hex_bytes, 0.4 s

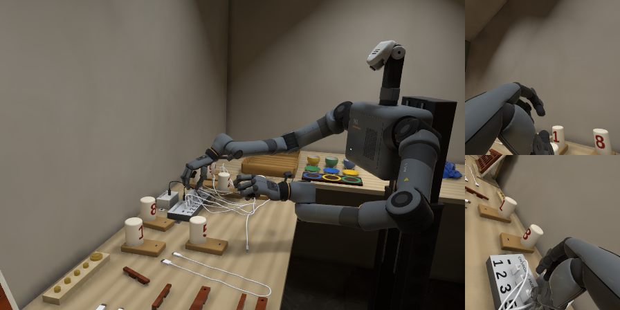R -149 503 1354, -20 97 -12, -88 -24 -41, 21, tips 17 29 124, 25 68 126, 6 65 124, -13 40 67. L 28 423 1094, -85 47 23, 52 69 51, 12, tips 17 -26 108, 26 -66 109, 6 -44 75, -13 -40 66. Base. Camera 607, 1 26 97, 100 -3 0

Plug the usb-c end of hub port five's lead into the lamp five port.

80D8466CD7F2818806A5380179880181385A7F680085980080080080071186A8086E874383FEC57FF7CB7E77FB84C7E28008027EE800800800800800800
